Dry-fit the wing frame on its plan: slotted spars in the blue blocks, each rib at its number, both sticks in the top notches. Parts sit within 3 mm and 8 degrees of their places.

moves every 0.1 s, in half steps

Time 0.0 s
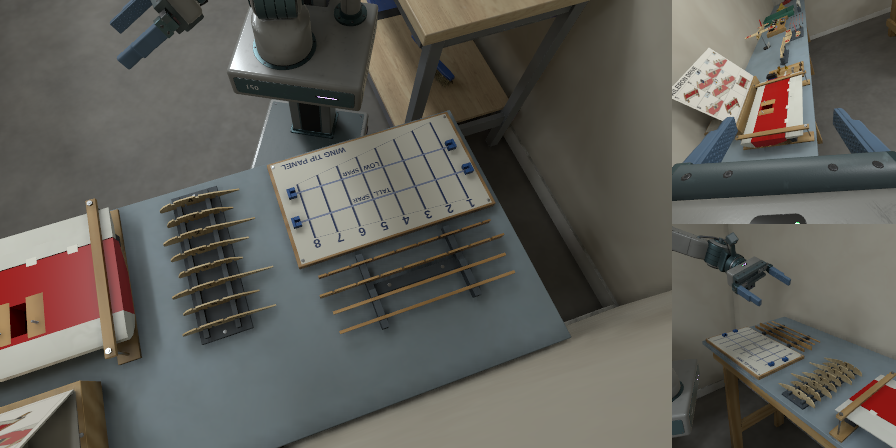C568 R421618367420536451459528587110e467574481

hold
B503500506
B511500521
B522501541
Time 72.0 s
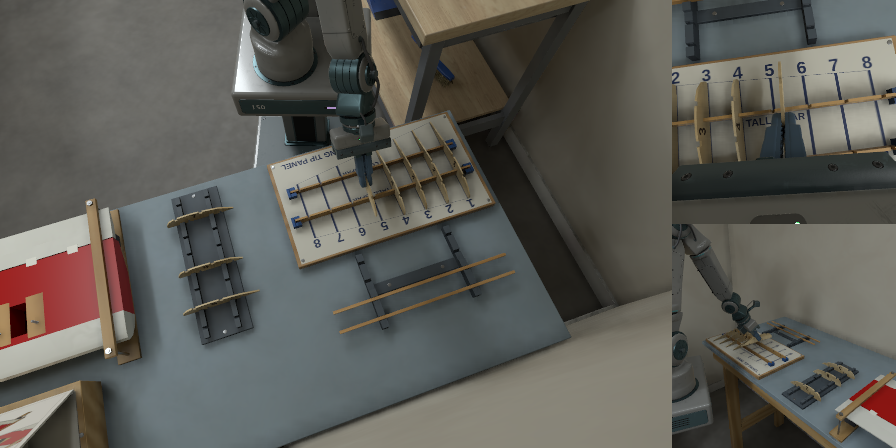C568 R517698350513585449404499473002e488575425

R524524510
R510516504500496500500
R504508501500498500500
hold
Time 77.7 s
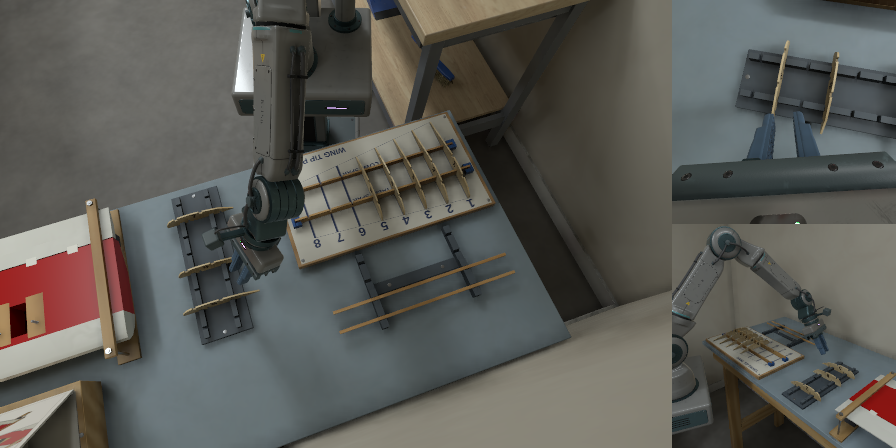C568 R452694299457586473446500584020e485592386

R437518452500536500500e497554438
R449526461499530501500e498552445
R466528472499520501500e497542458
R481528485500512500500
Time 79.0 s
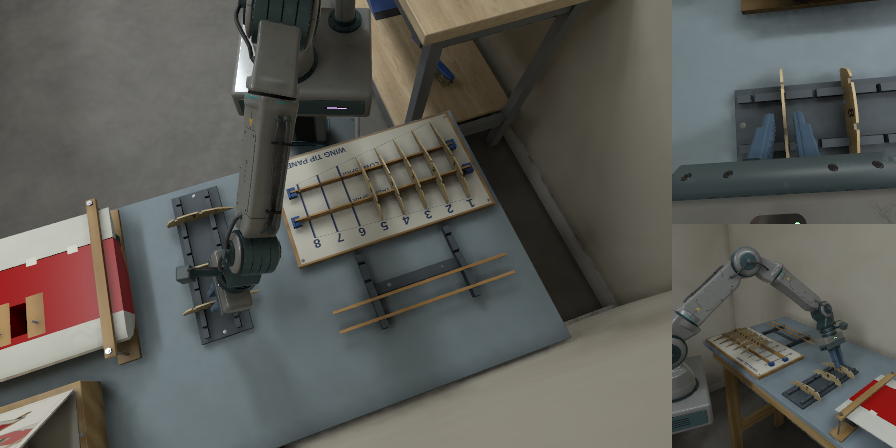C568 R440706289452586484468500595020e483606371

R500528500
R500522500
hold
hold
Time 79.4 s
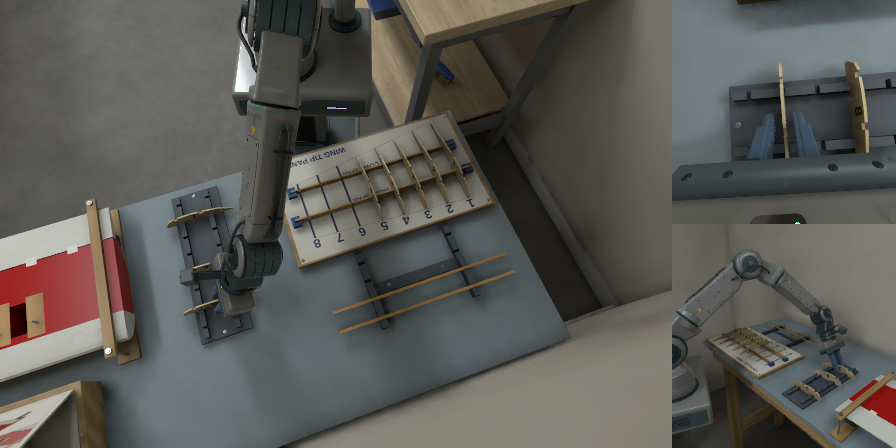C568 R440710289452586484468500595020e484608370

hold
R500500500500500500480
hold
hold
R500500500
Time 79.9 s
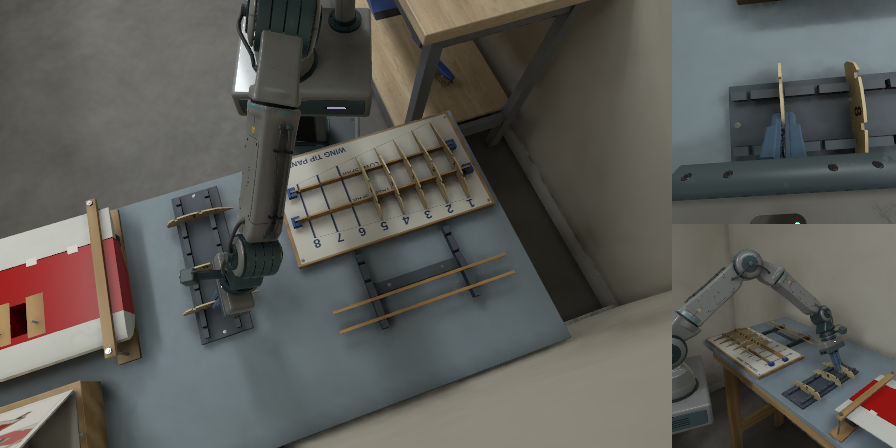C568 R440709289452586484468500595002e484608370

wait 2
R500486500
R500470500
R500454500
R503448503500498500500
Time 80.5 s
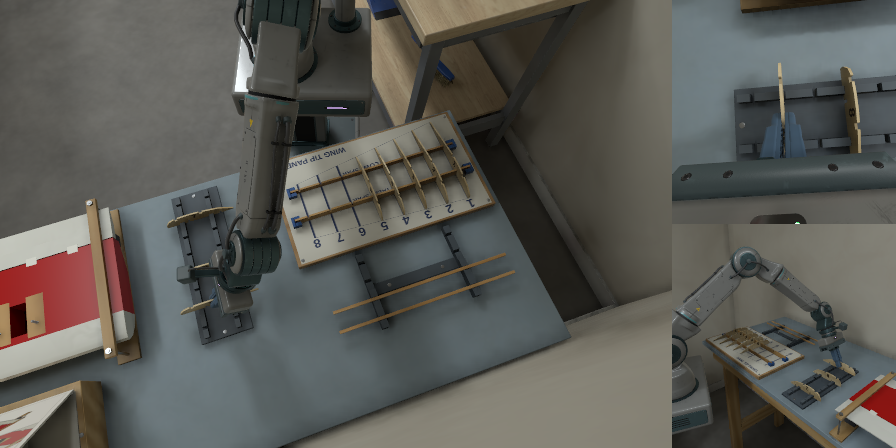C568 R441704289452586484468500595002e483606372

R511454511500492500500
R523464522501484501500
R537474534501474501500
R548480539500466500500
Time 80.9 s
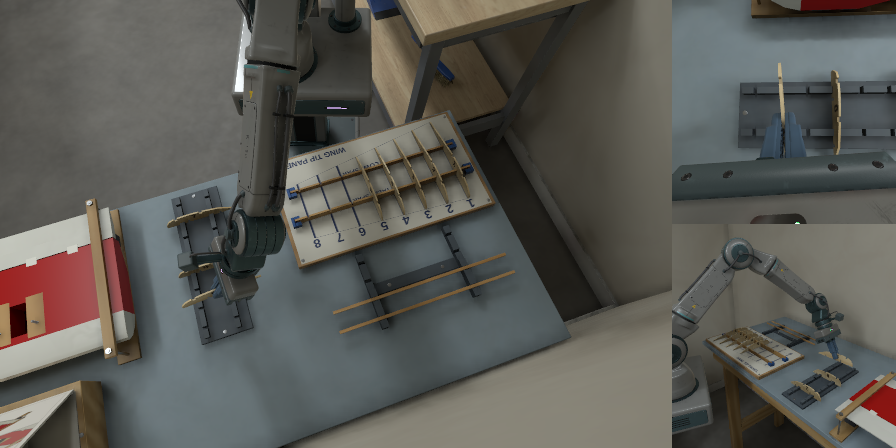C568 R445696293453586479458499591002e484598379

R556486546500464500500
R557490548500462500500
R558494549501460499500
R558496549501460499500
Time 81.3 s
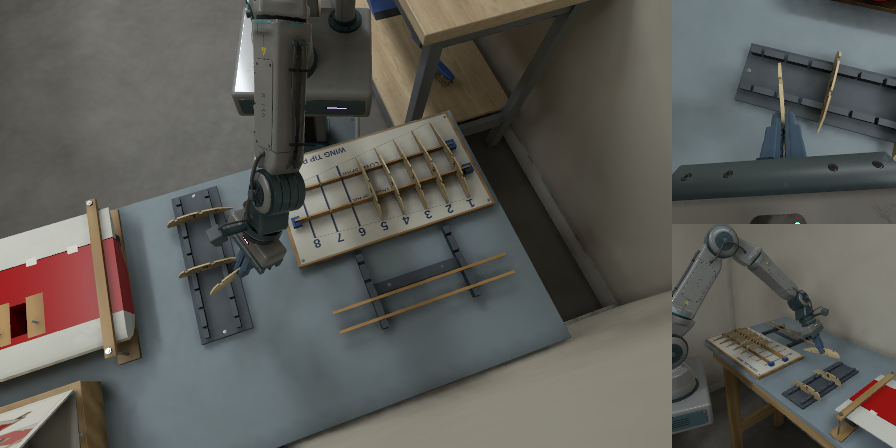C568 R456694303461586467435499576002e485589391

R560498550501460499500
R560498550500460500500
R560498550500460500500
R560500550500460500500
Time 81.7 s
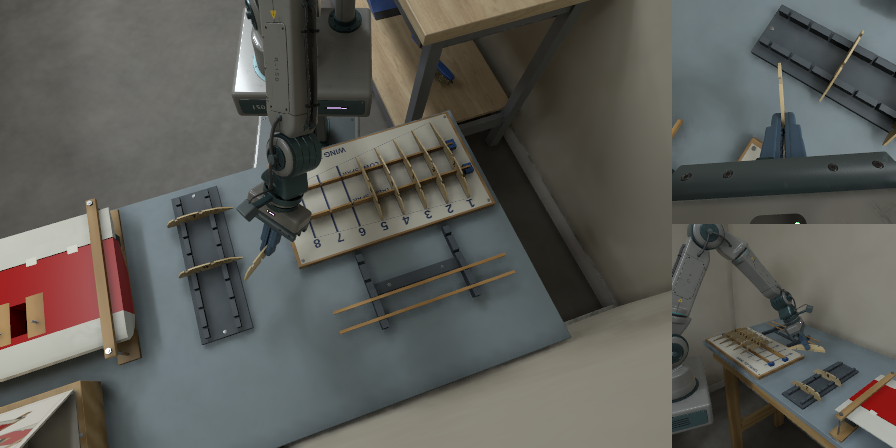C568 R469694313472586457416499554002e485582402

R560502550501460499500
R558500552501462499500
R558500552501462499500
R561500552500460500500
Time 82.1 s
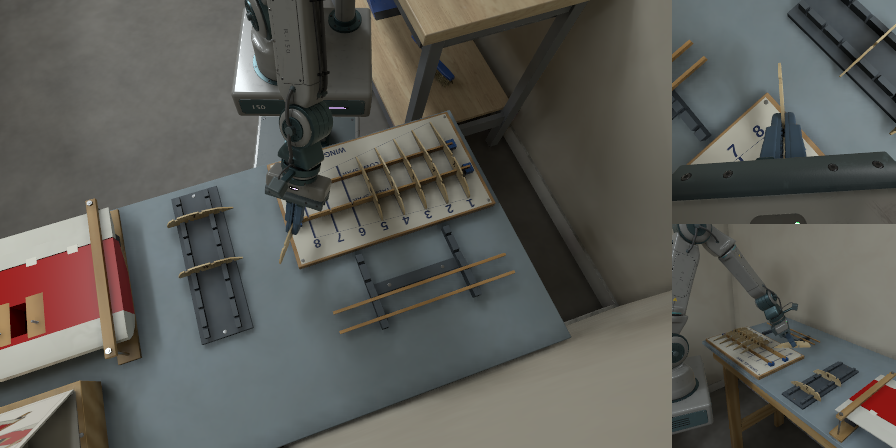C568 R481694324485586452404500529002e483578411

R561502552501460501500
R560502553501460501500
R560504553501460499500
R561506555501460499500
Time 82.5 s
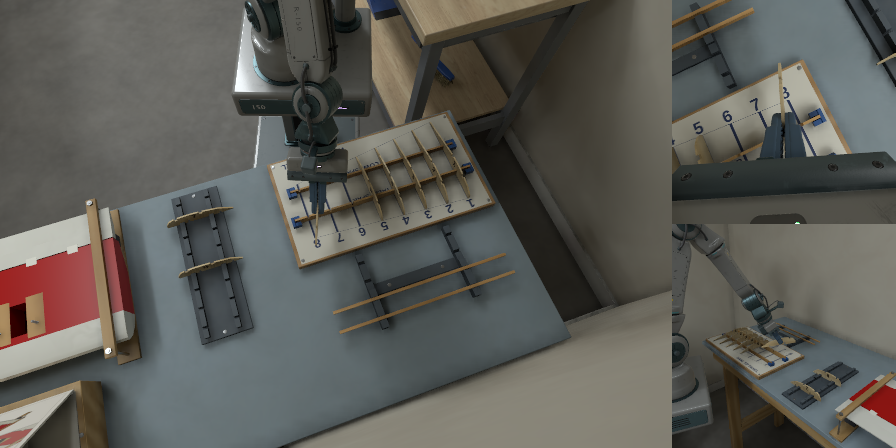C568 R494694334499586450400499501002e482575419

R560510553501462499500
R557514550500464500500
R548522545500468500500
R540528536500474500500
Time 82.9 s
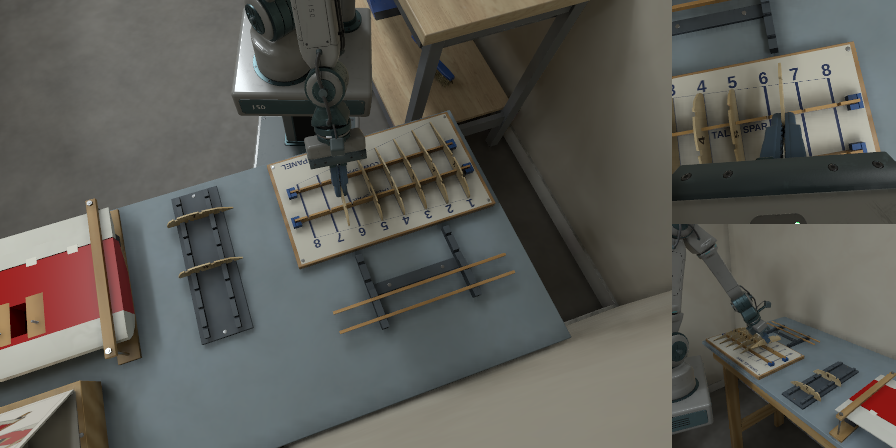C568 R505696345512587451403499475002e484574423

R526530522501484499500
R513524510500492500500
R500514503
hold
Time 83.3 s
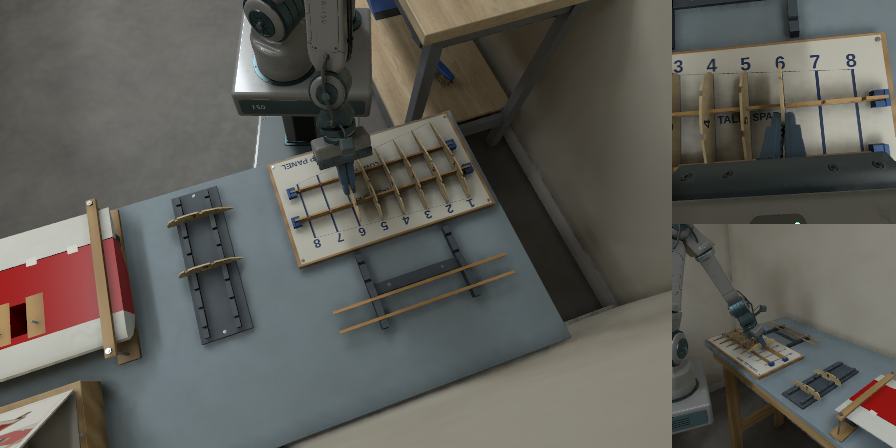C568 R508701348515587453405499468002e493576424

hold
hold
R501504499499500499500
R500506497
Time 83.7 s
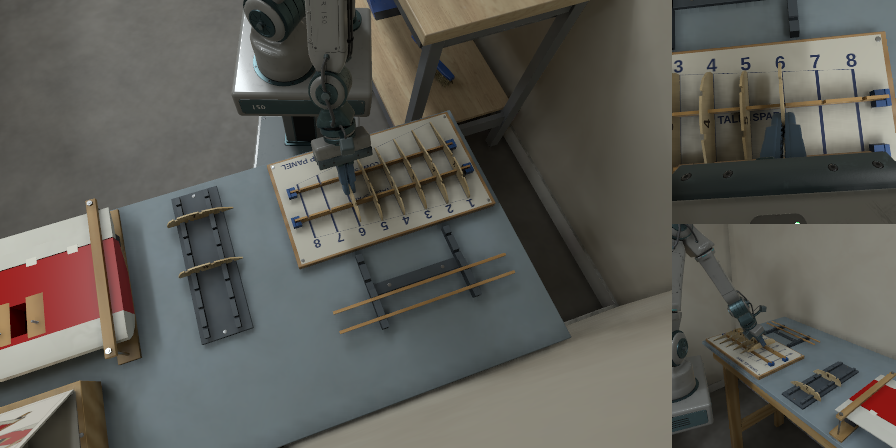C568 R508701348516587452405500468002e494577424

R500508500
R499508499
R500510500
R501512499
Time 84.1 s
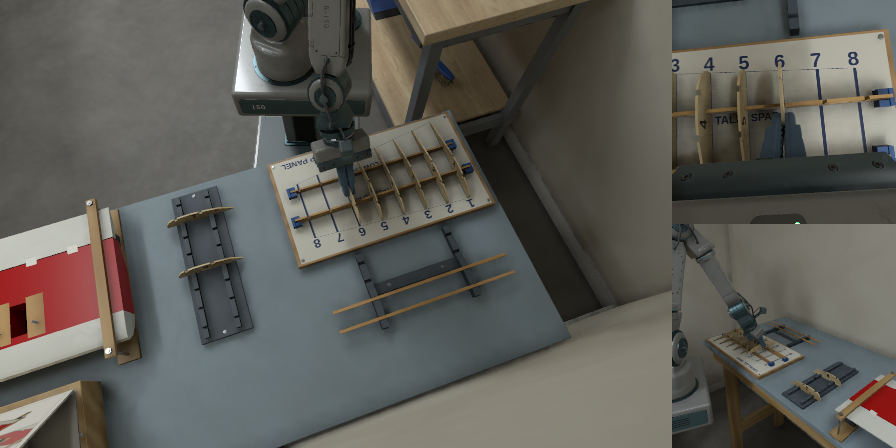C568 R508703347516586452405500468002e498578423

R500512500
R500510500
R499510501
R500512500
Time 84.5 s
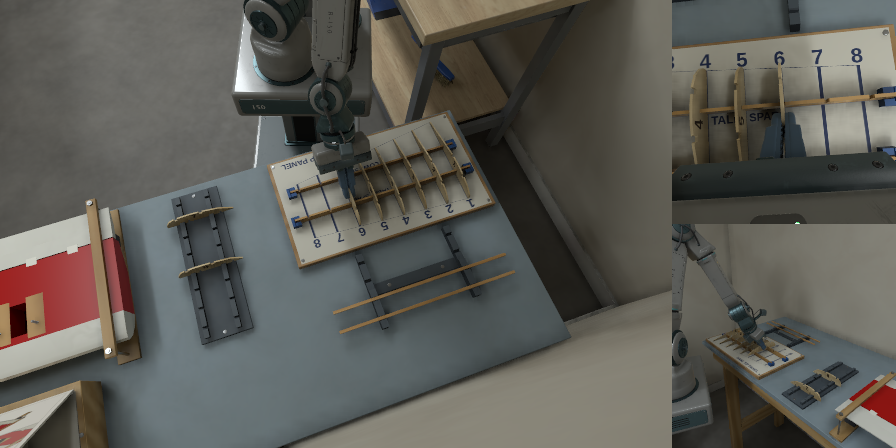C568 R508706347516586452405500468002e501580421

R500512500
R500510500
R500506500
hold
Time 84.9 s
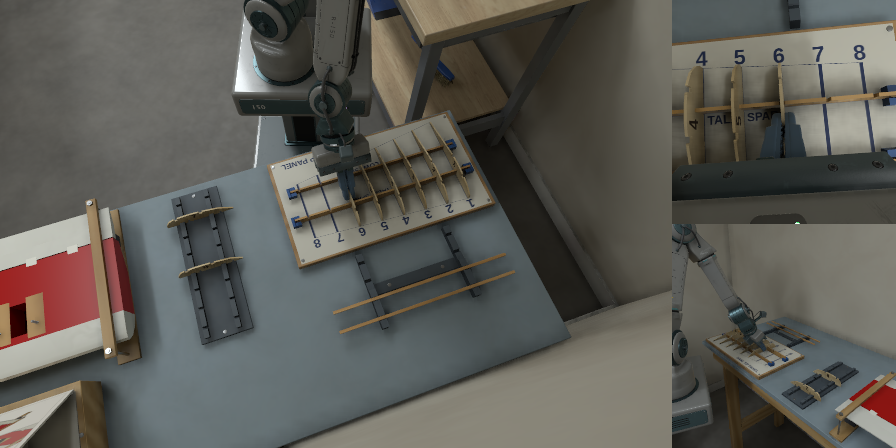C568 R508707347516586452405500468002e505581421

hold
R500500500500500500500
hold
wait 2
R500500500500500500518
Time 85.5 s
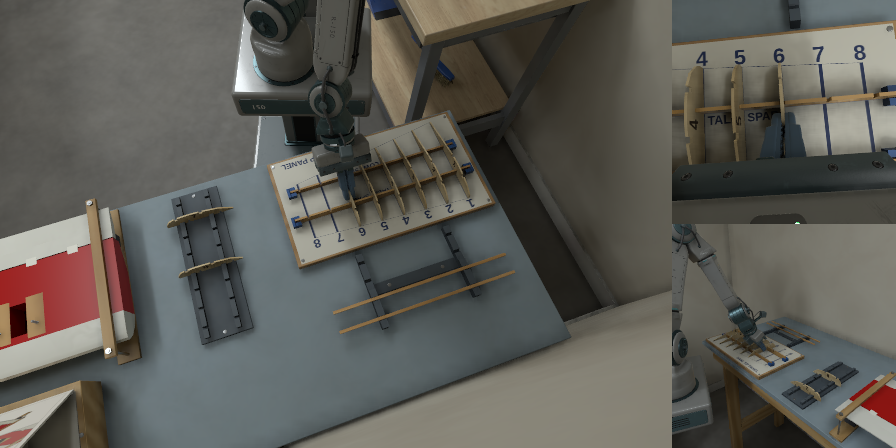C568 R508707347516586452405500468008e505581421

hold
hold
hold
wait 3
R499486499
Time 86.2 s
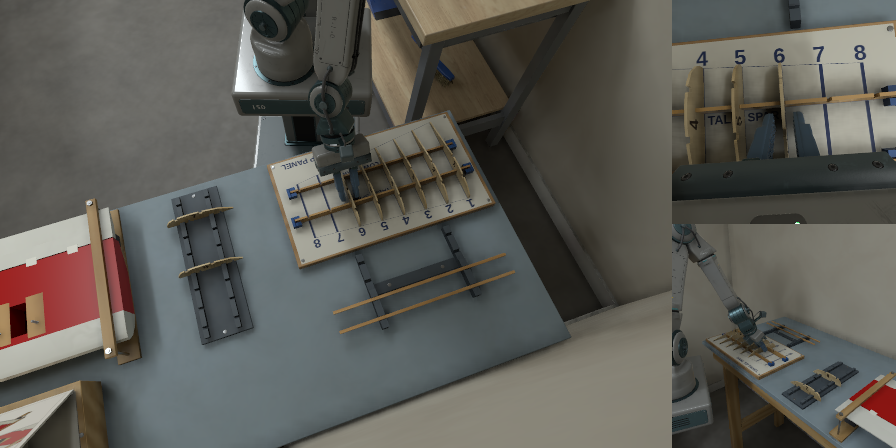C568 R508707347516586452405500468020e505581421

R497472500
R492458500501504499500
R483452497500510500500
R466456492500518500500
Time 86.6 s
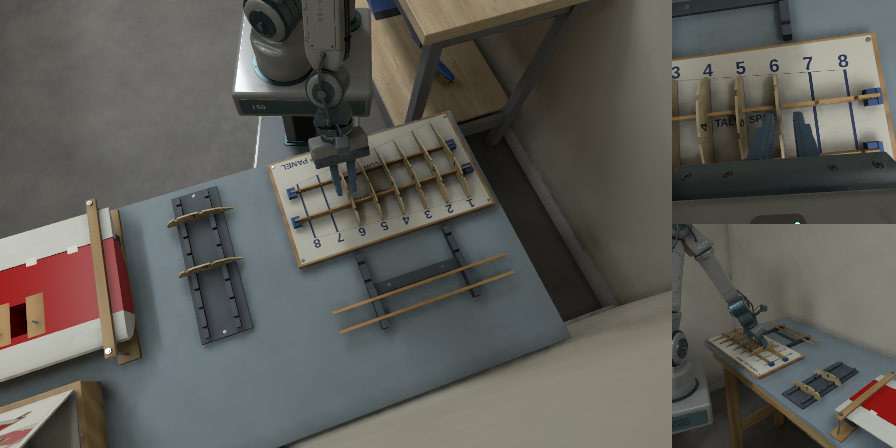C568 R506699347514586451404500472020e493576424

R449468492500526500500
R435478489500534500500
R429484489500538500500
R425488488500540500500
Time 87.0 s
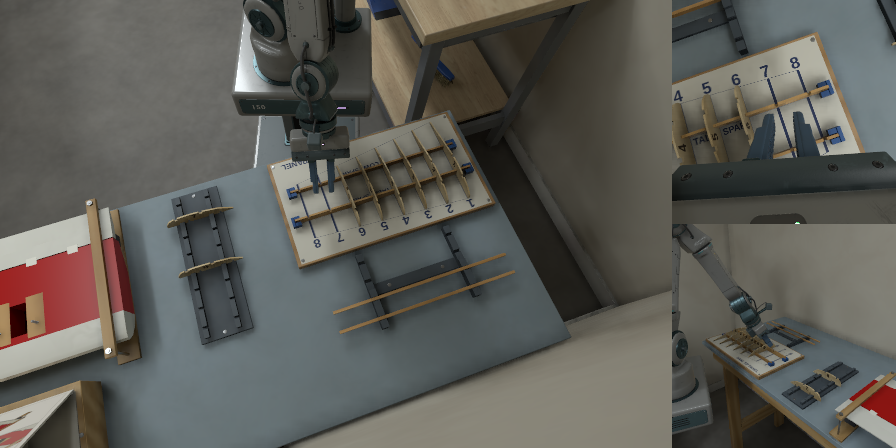C568 R493694345502586449400500496020e484574427

R422492488500542500500
R422494488499542501500
R424496489500542503500
R424498489501540501500
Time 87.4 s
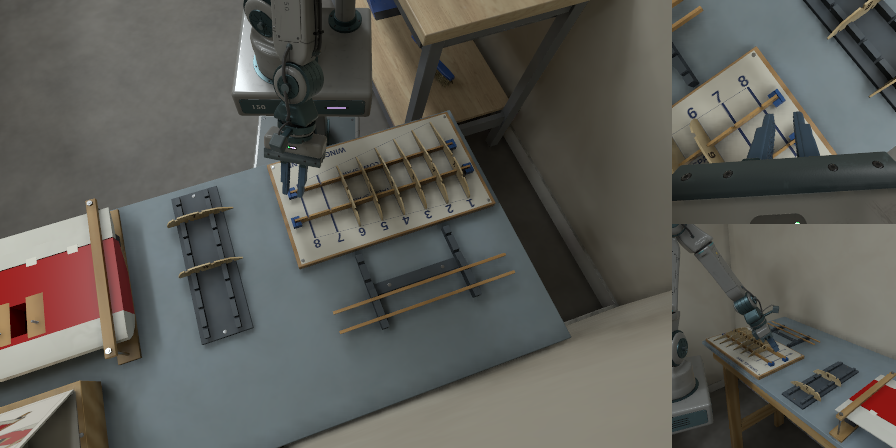C568 R477693343487586451403500526020e485574427

R422500488500540500500
R424500489499540501500
R425500491499542501500
R424500492501542501500
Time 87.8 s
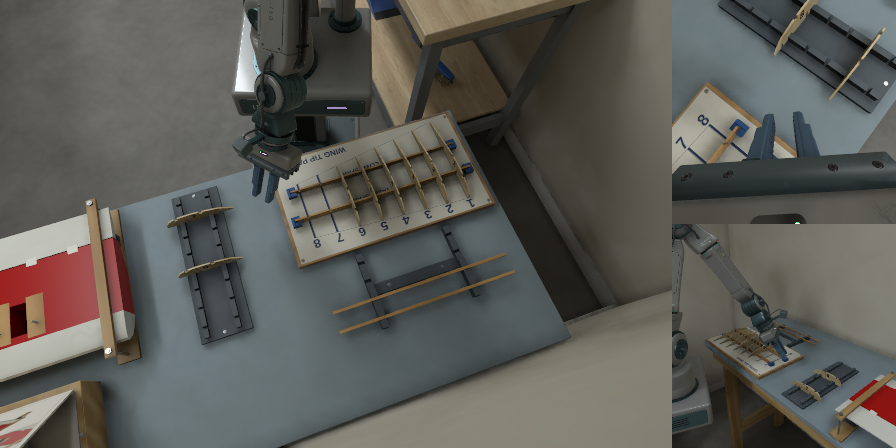C568 R461693341473586456415500552020e486575423

R424500489500542500500e510510467
R425500491500540500500e512512465
R426500492499540501500e510514462
R424502492500540500500e505514458
